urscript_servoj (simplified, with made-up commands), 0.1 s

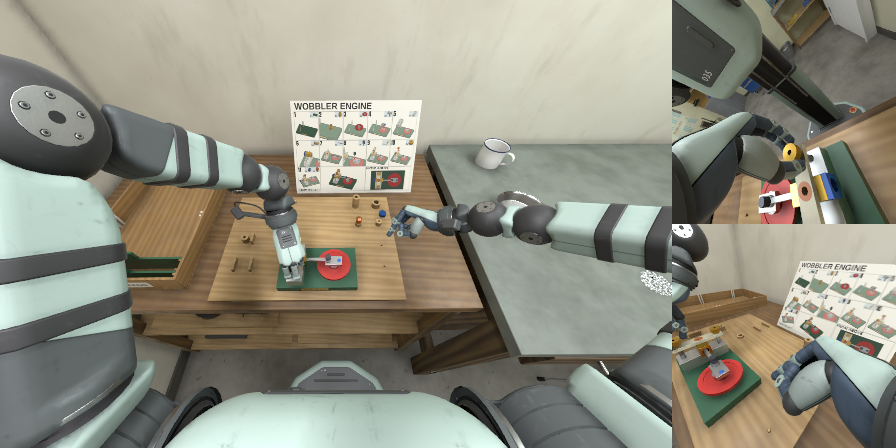R joints 141 53 14 121 -8 -16 -29, 444 -138 140, -25 67 -69, 94 35 0, 0, tips 18 37 68, 14 41 105, 5 37 62, -9 34 56. L joints 139 5 18 107 -10 -65 -136, 367 105 115, 0 1 -100, 93 36 1, 24, tips 14 -21 105, 21 -57 105, 6 -57 106, -9 -35 47. Torso joints 751. Base. Head 0 53. Camera 130 -2 596, 60 0 -80, 0 -100 0
right: servoj([2.4595, 0.9171, 0.2499, 2.1071, -0.1364, -0.2709, -0.4980])
right: rq_move(255)
right: set_thumb([0.018, 0.037, 0.068])
right: set_index([0.014, 0.041, 0.105])
right: set_middle([0.005, 0.037, 0.062])
right: set_ring([-0.009, 0.034, 0.056])
left: servoj([2.4266, 0.0948, 0.3067, 1.8672, -0.1814, -1.1292, -2.3784])
left: rq_move(180)
left: set_thumb([0.014, -0.021, 0.105])
left: set_index([0.021, -0.057, 0.105])
left: set_middle([0.006, -0.057, 0.106])
left: set_ring([-0.009, -0.035, 0.047])
set_torso([0.751])
set_base([0.000, 0.000, 0.0000])
set_head([-0.0013, 0.9193])

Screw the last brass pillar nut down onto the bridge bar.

right: servoj([2.4653, 0.9220, 0.2451, 2.1085, -0.1350, -0.2748, -0.5009])
right: set_thumb([0.018, 0.037, 0.067])
right: set_middle([0.005, 0.036, 0.063])
right: set_ring([-0.009, 0.034, 0.055])
left: servoj([2.4490, 0.3092, 0.3449, 1.9914, -0.1190, -0.8982, -2.0427])
left: rq_move(161)
left: set_thumb([0.013, -0.018, 0.105])
left: set_index([0.021, -0.060, 0.105])
left: set_middle([0.006, -0.061, 0.106])
left: set_ring([-0.009, -0.034, 0.052])
set_base([0.000, 0.000, -0.0001])
